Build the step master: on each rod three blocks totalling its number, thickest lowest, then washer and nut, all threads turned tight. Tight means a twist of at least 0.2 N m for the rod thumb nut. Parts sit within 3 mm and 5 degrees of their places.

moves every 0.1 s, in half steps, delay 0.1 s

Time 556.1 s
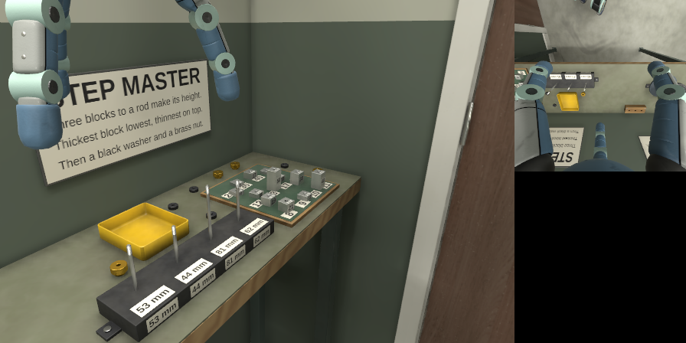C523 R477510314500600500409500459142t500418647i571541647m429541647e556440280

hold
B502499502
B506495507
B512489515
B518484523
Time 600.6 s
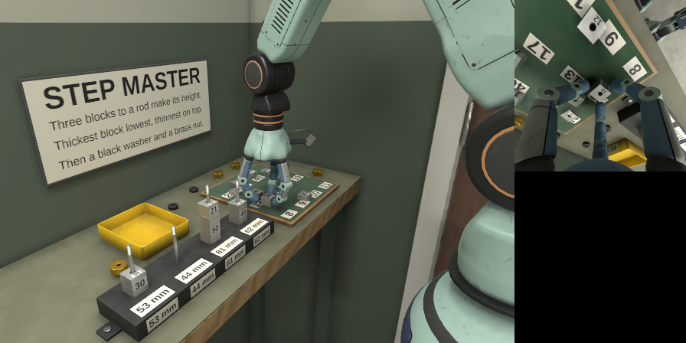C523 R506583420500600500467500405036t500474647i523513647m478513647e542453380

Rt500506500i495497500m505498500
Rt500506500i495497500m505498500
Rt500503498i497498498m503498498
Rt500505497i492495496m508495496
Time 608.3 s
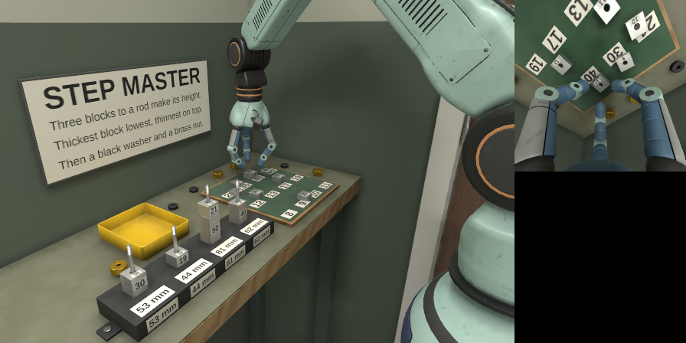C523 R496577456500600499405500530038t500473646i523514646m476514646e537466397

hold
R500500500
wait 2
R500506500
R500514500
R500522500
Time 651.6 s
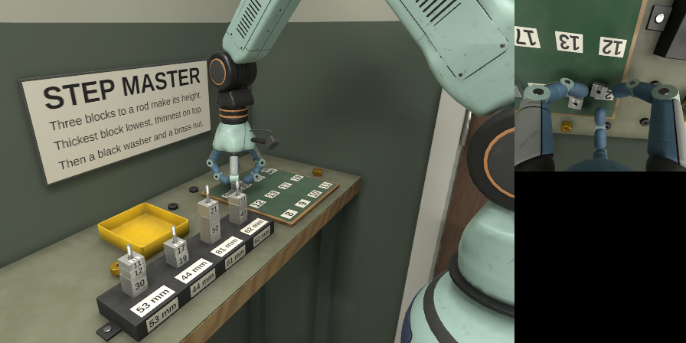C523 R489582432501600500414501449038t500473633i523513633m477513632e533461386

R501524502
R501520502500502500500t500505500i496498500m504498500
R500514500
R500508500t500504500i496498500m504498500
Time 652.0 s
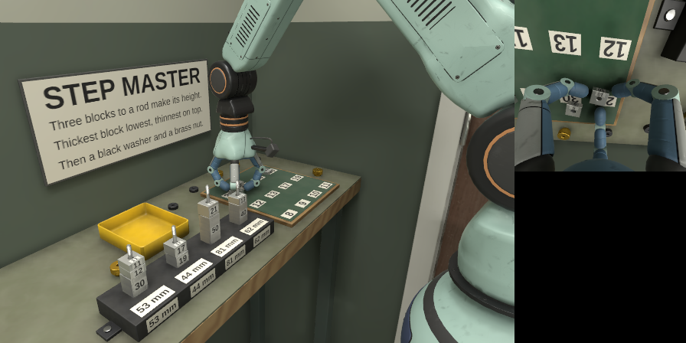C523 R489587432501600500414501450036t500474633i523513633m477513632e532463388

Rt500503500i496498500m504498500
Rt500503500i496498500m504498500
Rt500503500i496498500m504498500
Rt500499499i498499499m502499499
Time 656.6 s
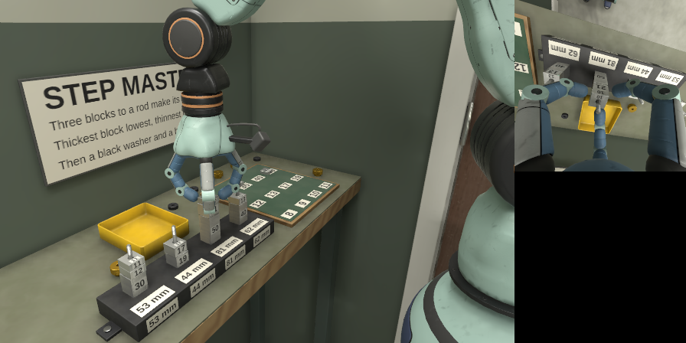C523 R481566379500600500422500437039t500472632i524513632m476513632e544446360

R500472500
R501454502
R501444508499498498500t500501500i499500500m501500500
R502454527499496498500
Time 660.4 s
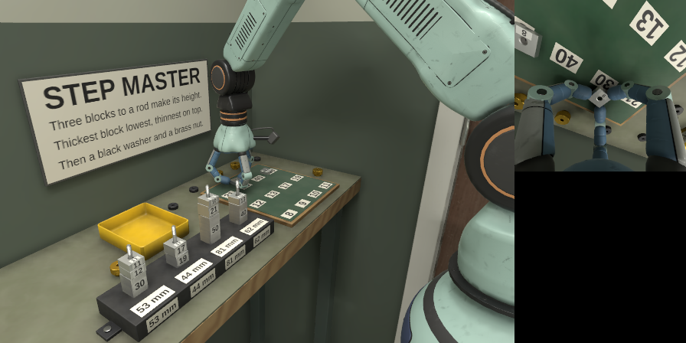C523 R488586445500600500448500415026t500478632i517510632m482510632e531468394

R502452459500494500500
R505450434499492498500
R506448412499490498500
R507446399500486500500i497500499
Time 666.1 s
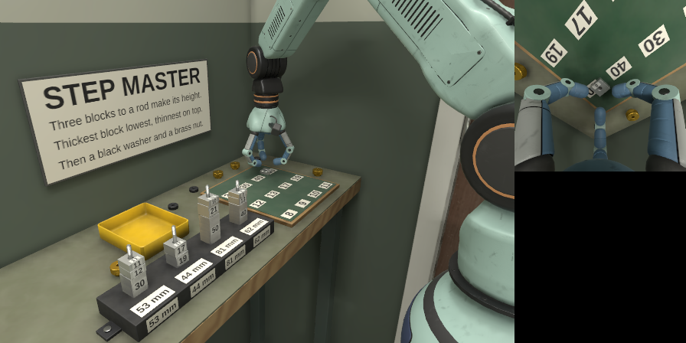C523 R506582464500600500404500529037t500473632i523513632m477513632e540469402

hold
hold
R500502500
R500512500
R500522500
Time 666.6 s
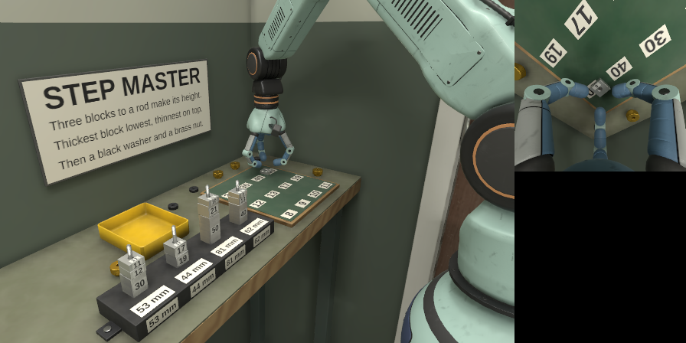C523 R506582464500600500404500529037t500473632i523513632m477513632e540469403

R500526500
R500522500t500504500i496498500m504498500
R499512498
R499506498t500504500i496498500m504498500
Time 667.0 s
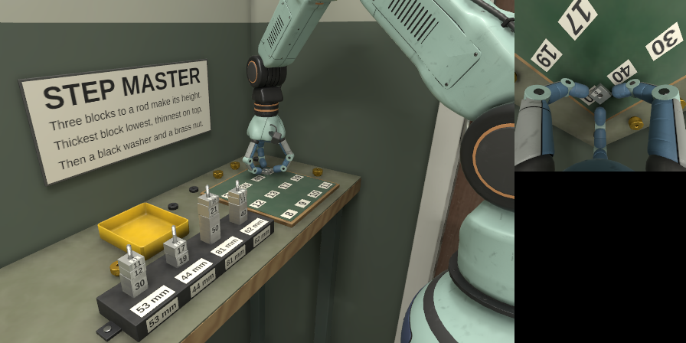C523 R506587464500600500404500529035t500474632i522513632m478513632e539471404

R500504500t500503500i496498500m504498500
Rt500503500i496498500m504498500
Rt500498500i499499500m500500501
Rt500500499i498499499m502499499
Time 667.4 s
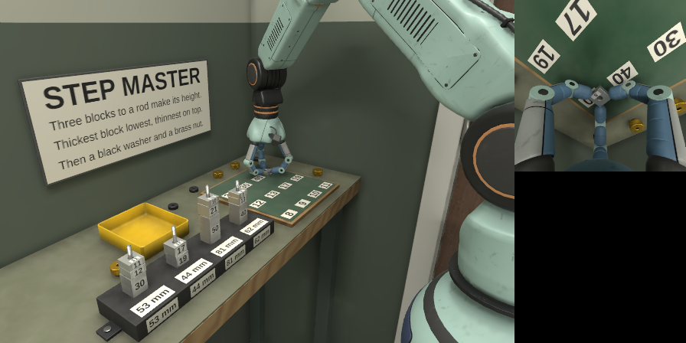C523 R506588464500600500404500528026t500478632i518511633m482511633e539472405

R502500499t500502498i496498497m504497497
R502494499
R499484498t500503499i496498498m504497498
R497470493
R493458481
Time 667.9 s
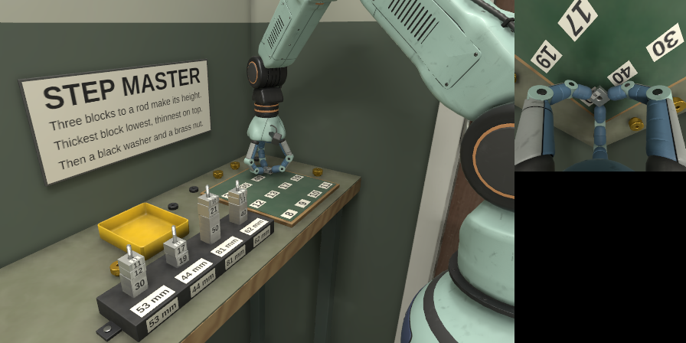C523 R506586464500600500404500529026t500478632i517510631m482510632e539471404

R484454457
R473456435
R468460414497502499500
R462462399
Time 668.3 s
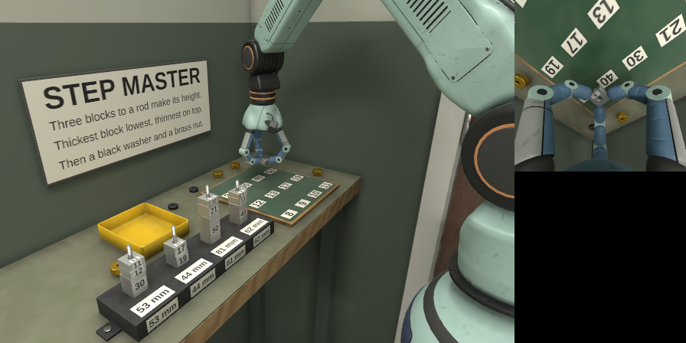C523 R503577455500600500404500528026t500478632i517510632m482510632e540463396

R458462390500502500500
R458462388500502500500
R458460388498504501500
R458460388
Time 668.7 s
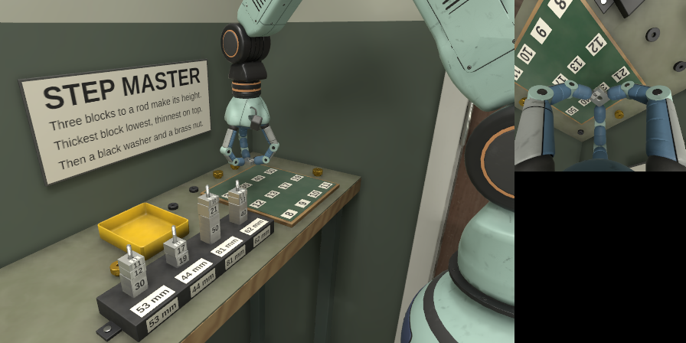C523 R495569432501600501405500530025t500478632i517510632m482510632e541454381

R458460388
R457460386497502499500
R457460386
R458460388498502501500
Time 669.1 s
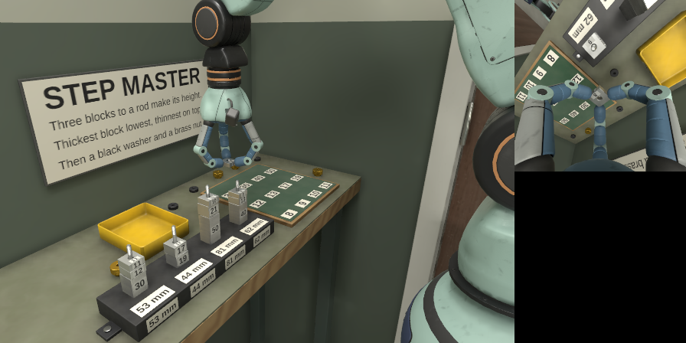C523 R486560407501600500405501532025t500478632i517510632m482510632e544447368

R456464388498504501500
R455470387
R457484390
R461500397498502501500i497497499
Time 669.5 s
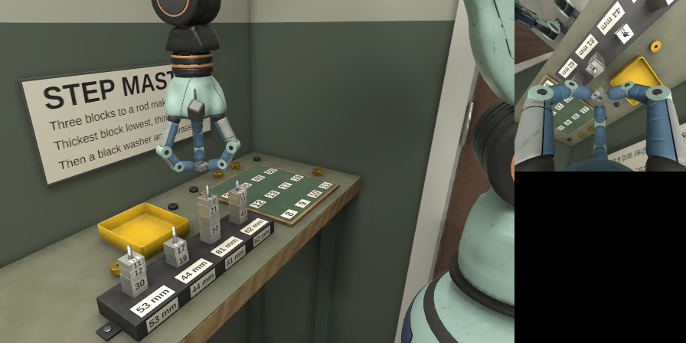C523 R477553383501600501406501534025t500478632i517510632m482510632e546445359

R470524426
R481544454
R492554478
R497552493
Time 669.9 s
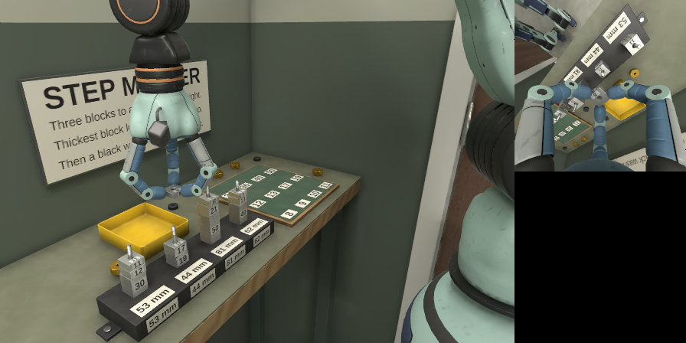C523 R471557366501600501406501535025t500478632i518509632m482510632e542446356

R499536498i497499498
R500520500t500502499i498499499m503498499
hold
hold
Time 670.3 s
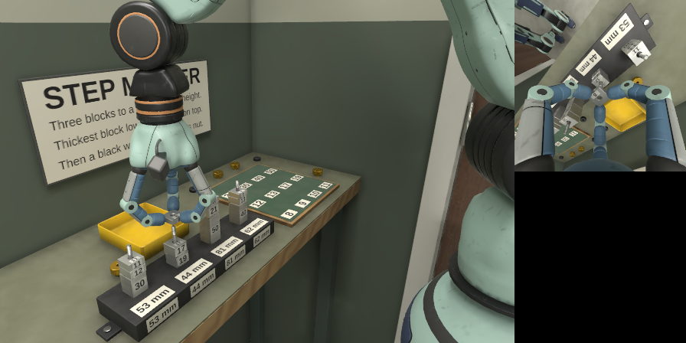C523 R470565365501600500406501535025t500478632i518509632m482510632e537448357

hold
R498506501
R496512500501502497500
R497514499
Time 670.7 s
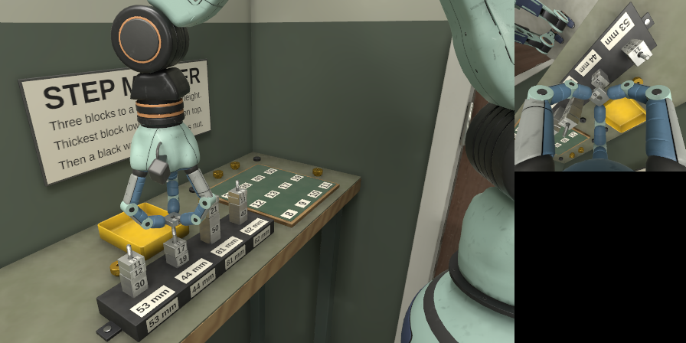C523 R470566365501600500406501535026t500478632i518509632m482510632e537448357

R500514500
R500522500
R500530500
R500530500
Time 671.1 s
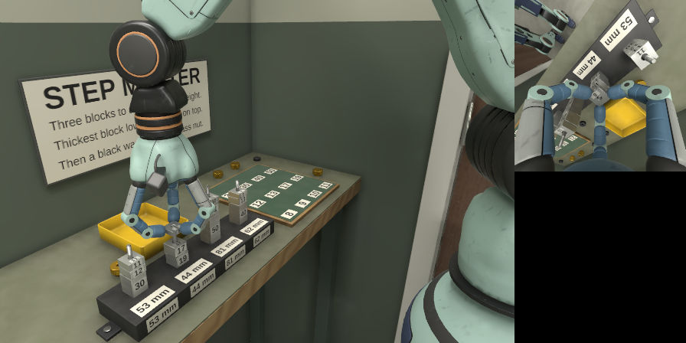C523 R470570365502600500407501536026t500478632i518509632m482510632e534450357

R500522500t500501500i498499499m502498499
R500512500i499500500m501499500
Rt500499500i501501500m499501500
R500502500t500497500i503502500m497502500
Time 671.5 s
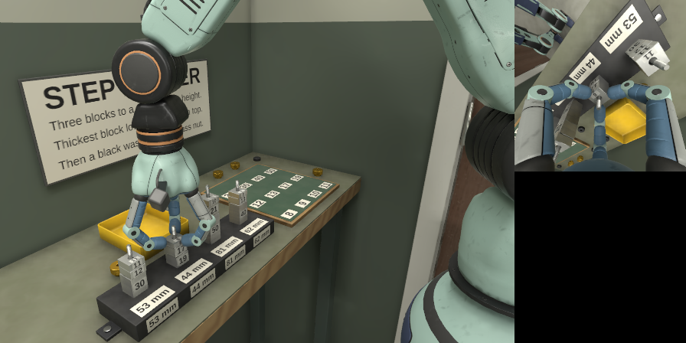C523 R470574365502600500407501536026t500478633i518510632m482510633e531452358

Rt500495500i505502500m496503500
Rt500494500i506503500m494504500
Rt500497500i504503500m496503500
hold
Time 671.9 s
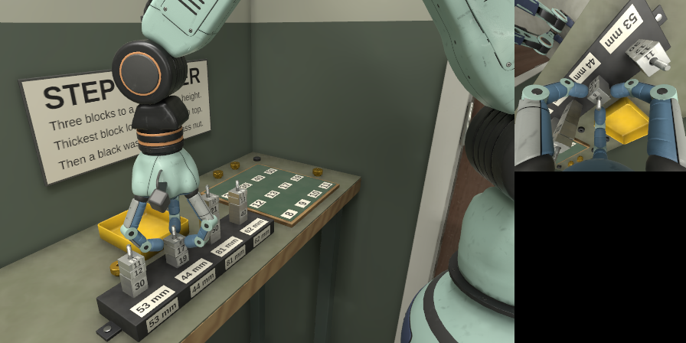C523 R470575365502600500407501536038t500472633i523512633m477513633e531452358

R500496500
R500484500
R500466500
R500436500500492500500
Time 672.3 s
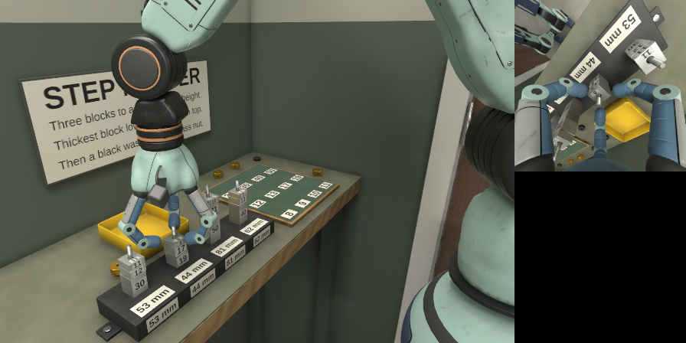C523 R470572365502600500407501536040t500472633i524514633m476514633e532451358

R501414502500484500500t500504500i496498500m504498500
R504418516500478500500t500504499i497498499m503498498
R505438537500472500500t500504500i497498500m503498500
R509468569498462501500t500501499i498499499m502499499
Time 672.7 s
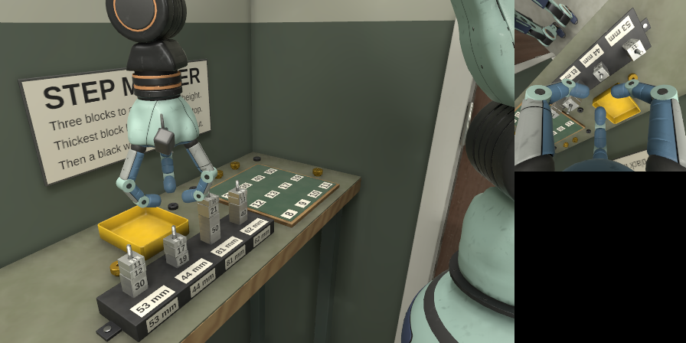C523 R470556367501600501403501523034t500475632i522512632m478513632e541446356

R515498597499452498500t500501501i499500501m501500501
R519522613500442500500t500500499i497499499m502499499
R520540616500436500500t500499500i500500501m500500501
R521558612500436500500t500500501
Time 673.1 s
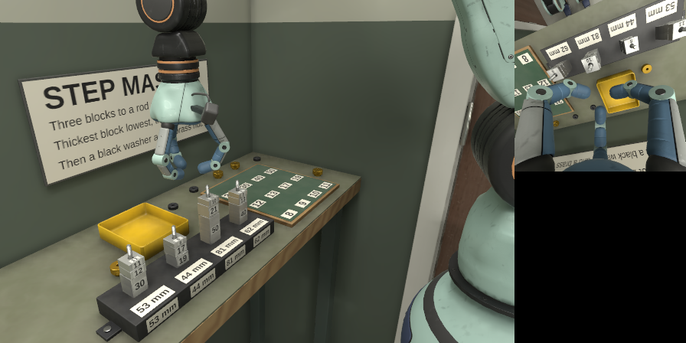C523 R473556389501600499401501484031t500476632i520512632m480512632e542447361

R518570604501438502500t500500501
R514584582503446501500i501500500
R510592556502458499500
R504584528502472499500
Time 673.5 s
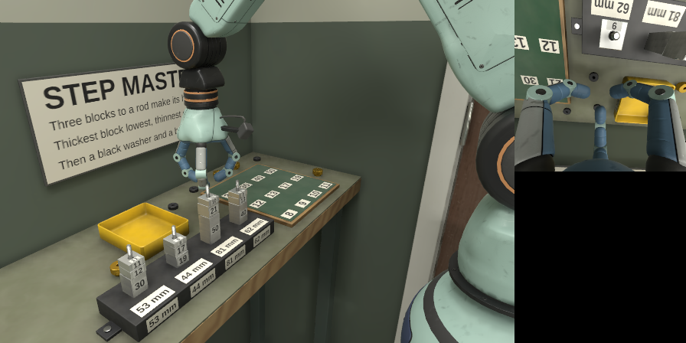C523 R477572409501600499417500445032t500476633i521512633m479512633e535453372

R501564508503486501500
R502540499503494501500
R501522497
hold
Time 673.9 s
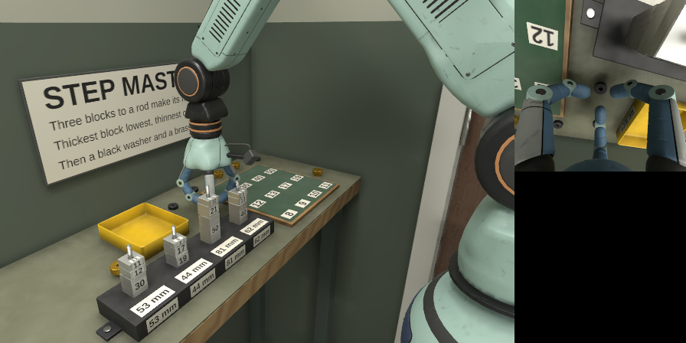C523 R477584411501600499423500436032t500476633i521512633m479512633e528460378

hold
hold
R500512500
R501522502
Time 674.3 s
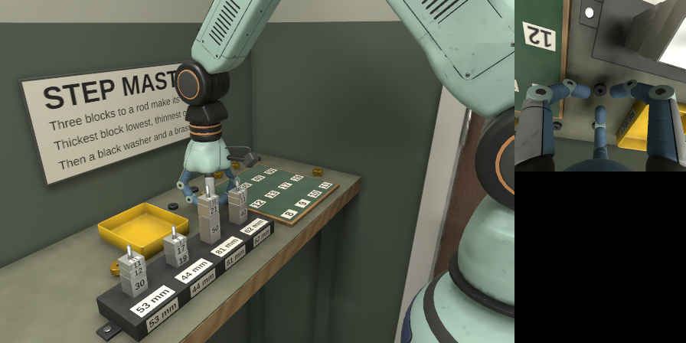C523 R477585411500600500423500436032t500476633i521512633m479512633e528460378

R501524502
R500520500t500505500i495498500m505497500
R500512500
R500506500t500505500i495498500m505497500
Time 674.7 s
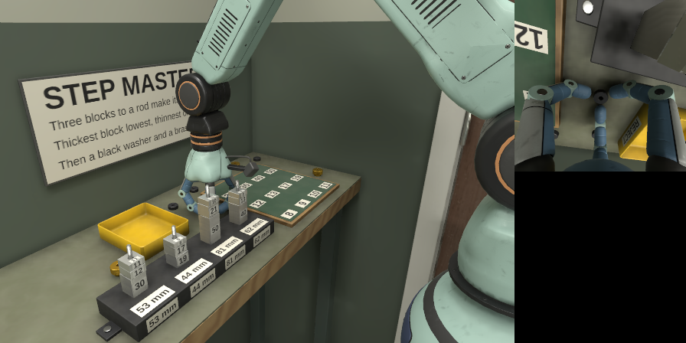C523 R477590411501600500423500437027t500478633i519511633m481511633e526463380

Rt500504500i496497500m505497500
R500502500t500503500i496497500m505497500
Rt500504500i496497500m505497500
Rt500500499i498499498m502499498
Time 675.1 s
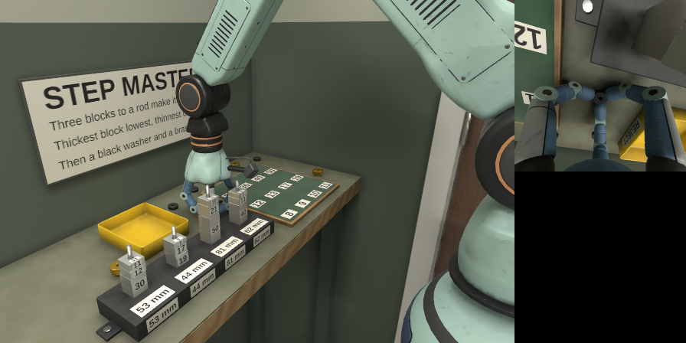C523 R477590411500600500423500437017t500483633i515508633m486508633e525463380

R500502500t500502497i495498496m504498496
R500496500
R500484500
R500466500t500502499i496498498m503498498
R499450498
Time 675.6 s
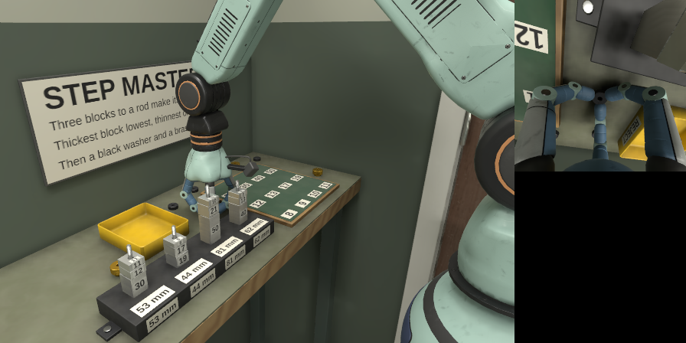C523 R477589411501600500423500437017t500482632i514508632m487508632e526462379

R504432494
R511418489
R526408473
R541408455
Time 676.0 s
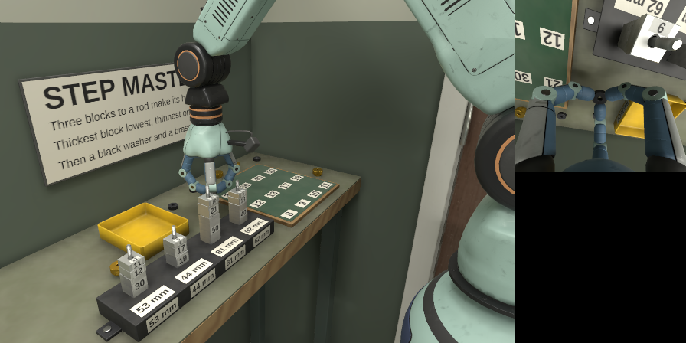C523 R478575410500600500423500437017t500482632i514508632m486507632e533455375

R552424444
R552444446
R540476457
R525502471
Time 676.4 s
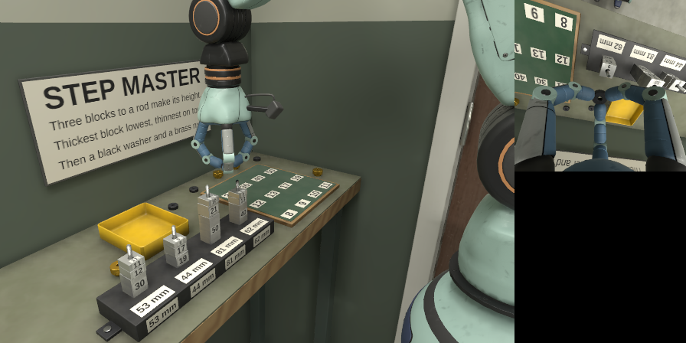C523 R489558399500600500423500437017t500482632i514508632m486507632e549444363

R512512487
R505512496
hold
hold
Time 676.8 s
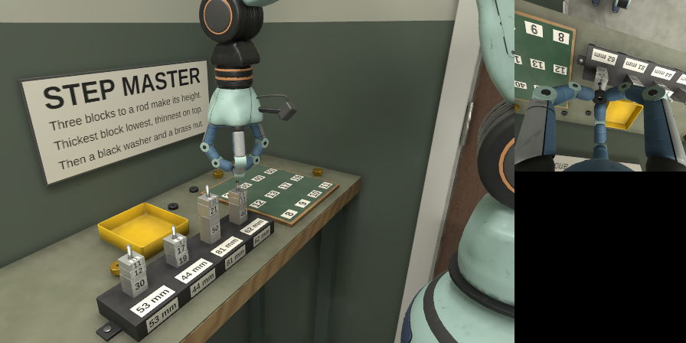C523 R492559395500600500423500437017t500482632i514508632m486507632e551443362

hold
R498504501497500503500
R497508499493500505500
R497512499495500504500i497497498
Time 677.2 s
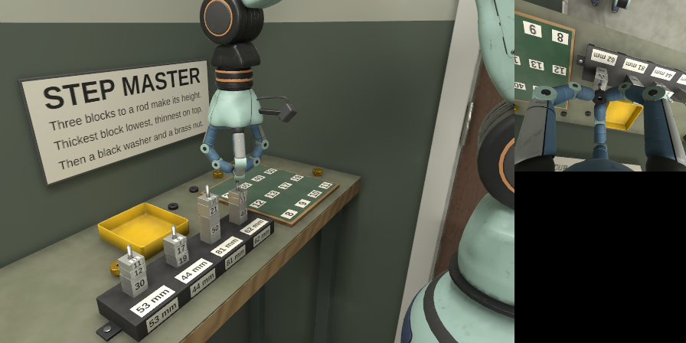C523 R492560395500600499423499437017t500482632i514508632m486507632e551443362

R500512500
R500510500
R500512500
R500518500
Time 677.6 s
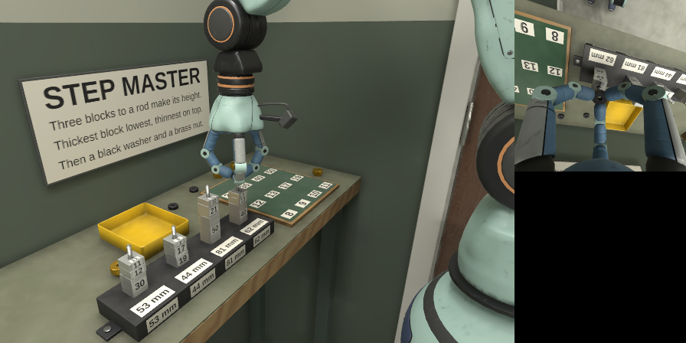C523 R492562395498600497423496437017t500482632i514508632m487507632e550444363

R500522500498500501500
R500518500
R500514500t500502499i497498498m502499499
R500510500t500501500i499499500m501500500
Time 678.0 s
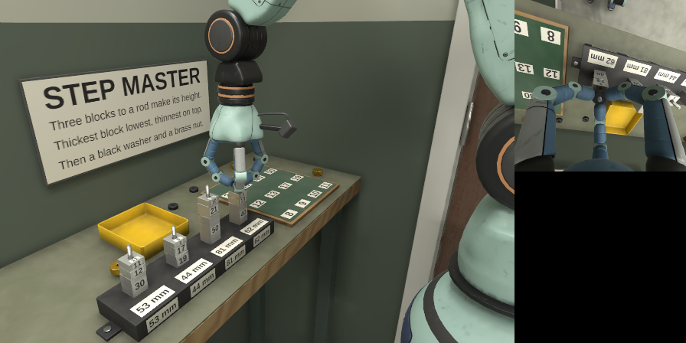C523 R492566395498600496423496437017t500482632i514508632m487507632e548445364

Rt500499500i501501500m499501500
R500502500t500497500i503502500m497502500
Rt500495500i504502500m496502500
Rt500494500i506503500m494504500
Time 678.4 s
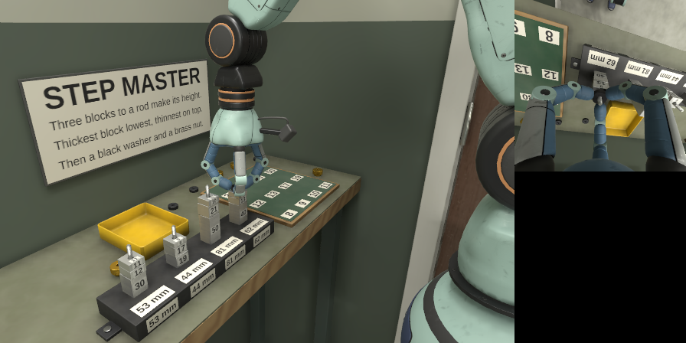C523 R492568395498600496423496437020t500481632i516509632m485508632e547445365

Rt500496500i504503500m495503500
hold
R500498500
R500486500
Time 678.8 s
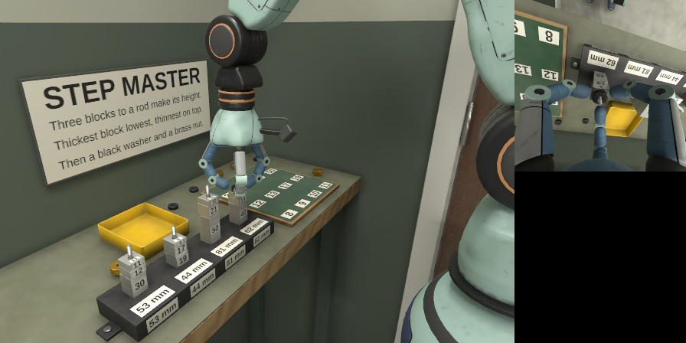C523 R492568395498600496423496437032t500475632i521512632m480512632e547446365

R500472500
R501458502
R501452508500502500500t500501500
R503466531502508499500
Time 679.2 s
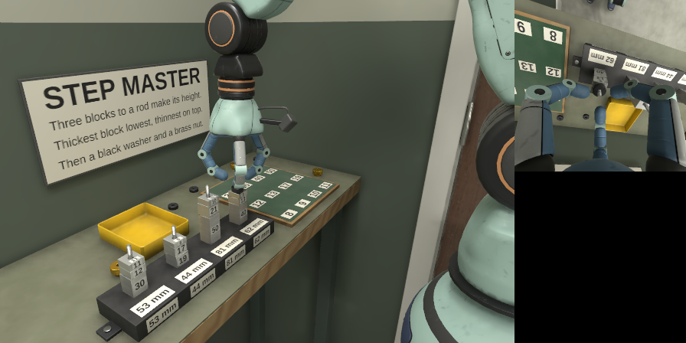C523 R492562395497600496423495437033t500475632i521512632m479512632e550444363

R505484558501512497500
R508506584499520498500
R510522605501528497500
R511530614501534497500
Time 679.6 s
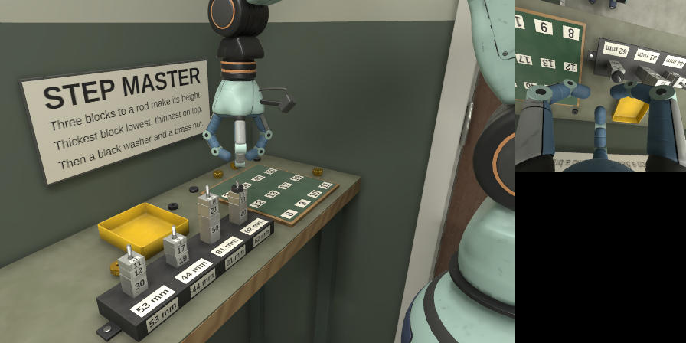C523 R493558407498600497417496444032t500476632i521512632m479512632e550445366

R511530615503538497500
R511530615503540497500
R512530617504542499500
R512530617504544499500
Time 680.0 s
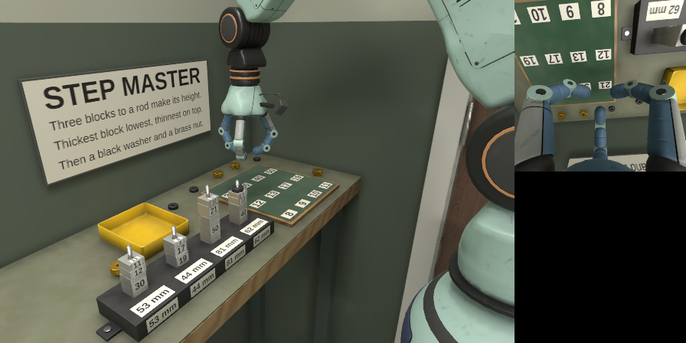C523 R495564432500600497405499469032t500476632i521512632m479512632e543453380

R512530617506544498500
R510530618506544498500
R509530616504542499500
R510532618504540499500
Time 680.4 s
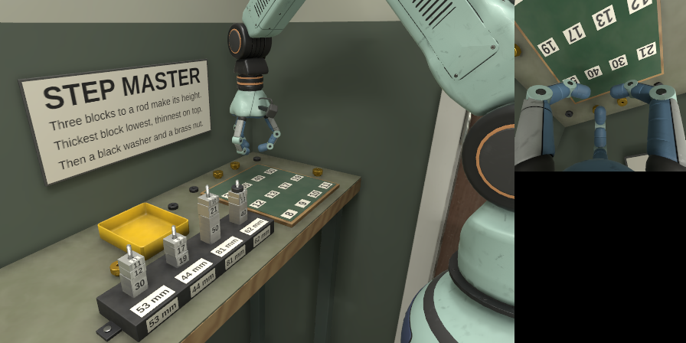C523 R497571457501600499400501501032t500476632i521512632m479512632e539464396

R511532615506536498500
R511532609504530499500
R509534597504524500500
R505534571504514500500
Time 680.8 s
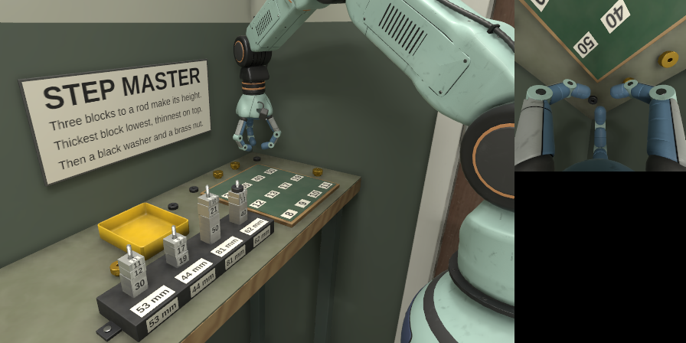C523 R500577482502600500404502528032t500476632i521512632m479512632e537482412

R504534544502506499500
R501526521502502499500
R500516506
hold
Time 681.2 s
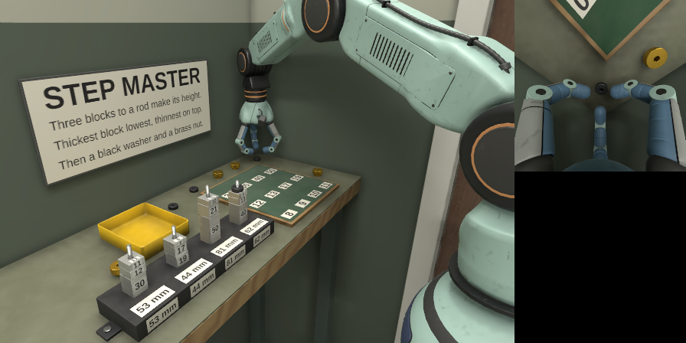C523 R501584493503600501406502535032t500476632i521512632m479512632e536494419

hold
R498500501
hold
R500502500
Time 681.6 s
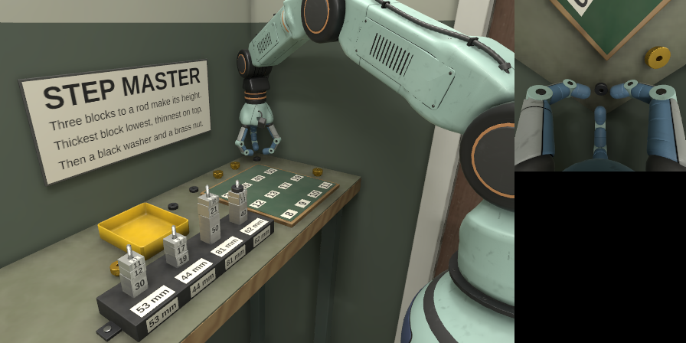C523 R501585493503600502406502535032t500476632i521512632m479512632e536494419

R500512500
R500522500
R500524500
R500520500t500505500i496498500m504498500
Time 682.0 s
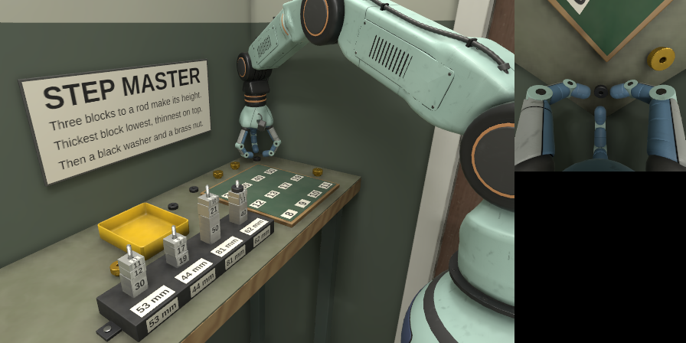C523 R501587493503600502406502535032t500476632i521512632m479512632e536495420

R500512500
R500508500i496498500m504498500
Rt500503500i496497500m504498500
Rt500503500i496498500m504498500
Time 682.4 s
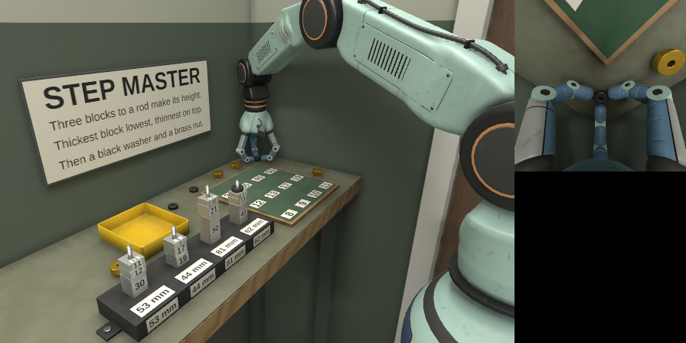C523 R501590493503600502406502535024t500481632i518510632m482510632e536496420

Rt500503500i496498500m504497500
Rt500501500i500500501m502499500
R500500500t500500499i498499499m502499498
R500494500t500502498i496498498m504498497
